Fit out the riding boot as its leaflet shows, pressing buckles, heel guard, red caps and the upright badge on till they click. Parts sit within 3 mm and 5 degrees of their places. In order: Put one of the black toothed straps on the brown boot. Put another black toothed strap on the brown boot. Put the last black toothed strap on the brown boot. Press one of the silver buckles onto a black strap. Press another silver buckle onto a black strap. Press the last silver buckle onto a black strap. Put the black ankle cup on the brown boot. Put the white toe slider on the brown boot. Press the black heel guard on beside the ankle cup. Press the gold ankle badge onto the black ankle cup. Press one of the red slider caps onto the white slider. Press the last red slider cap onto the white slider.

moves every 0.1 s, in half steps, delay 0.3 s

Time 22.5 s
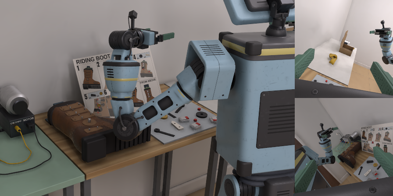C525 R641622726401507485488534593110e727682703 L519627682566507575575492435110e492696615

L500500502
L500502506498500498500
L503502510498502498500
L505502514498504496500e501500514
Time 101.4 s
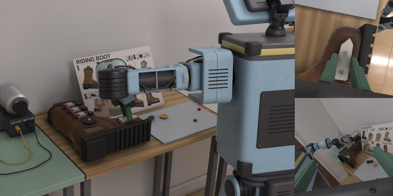C525 R641622725401507485488534593110e727682704 L490714664524596516555500417024e480641582

L500484500500500500500
L500470500
L504466508
L509466520500498500500
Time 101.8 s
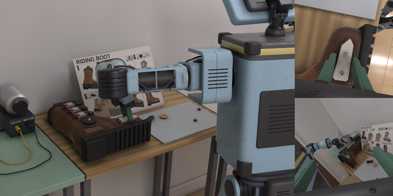C525 R641622726401507485488534593110e727682704 L490713665525596516555499417030e480641582

L520470545500494500500
L534478568500488500511
L545494590500476502500
L549512602500468502500
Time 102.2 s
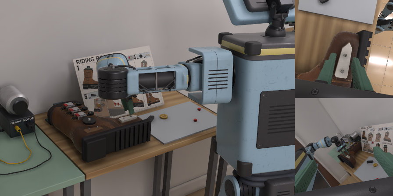C525 R641622725401507485488534593110e727682704 L491707667524596516557500418030e479641583

L549534600500464500500e482518605
L545554594500462500500e489516603
L541568586502462502500
L538582576502464502500
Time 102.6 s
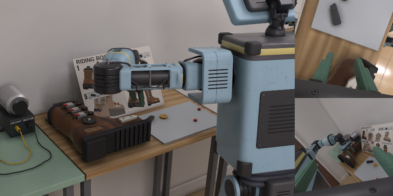C525 R641622726401507485488534593110e727682704 L502708690520596520573499432041e473645605

L534578566502468502500
L527568553502474500500
L516556535502480500500
L509542520500488500500
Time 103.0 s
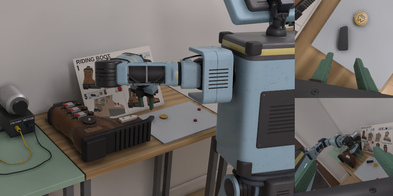C525 R641622726401507485488534593110e727682703 L510722705515596525587499451041e473649622

L502522508
L500508502
hold
hold
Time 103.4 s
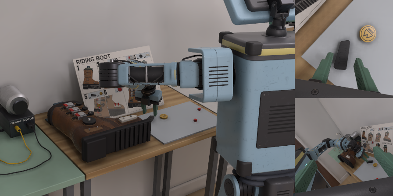C525 R641622726401507485488534593110e727682703 L513733712512596526592499462041e475655633

hold
hold
L500512504502498502500
L500526506
L502532508
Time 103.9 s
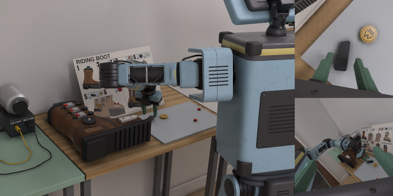C525 R641622726401507485488534593110e727682703 L513733712512596526592499462041e476655633

L504526508
L502518504e503502512
L500508502
L500502502
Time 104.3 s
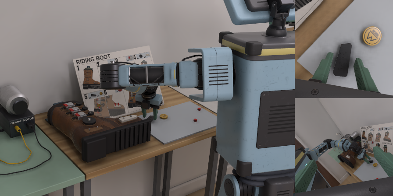C525 R641622726401507485488534593110e727682703 L514738714511596527593500463041e476657635

hold
L500500500500500500475
hold
hold
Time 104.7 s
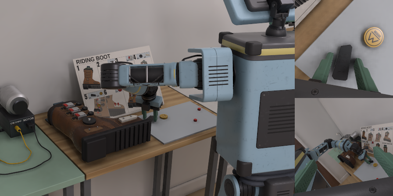C525 R641622726401507485488534593110e727682704 L514740714511596527593500463041e477657637

hold
hold
hold
hold
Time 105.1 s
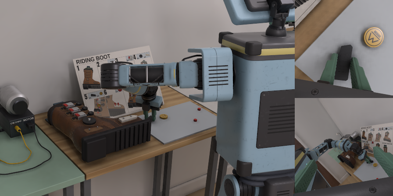C525 R641622726401507485488534593110e727682704 L514740714511596527593500463025e477657637

hold
L500484500
L498464498
L485446483500502500500
L470436464498506500500
L455426442498514498500
L444424427498520498500
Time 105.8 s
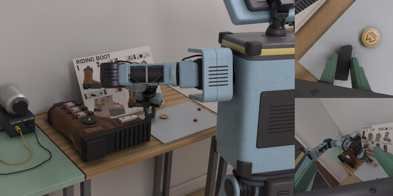C525 R641622726401507485488534593110e727682704 L513733713511596527593500462025e475655633

L438424421500522498500
L436428417500524498500
L433434413498524498500
L431440412498524500500
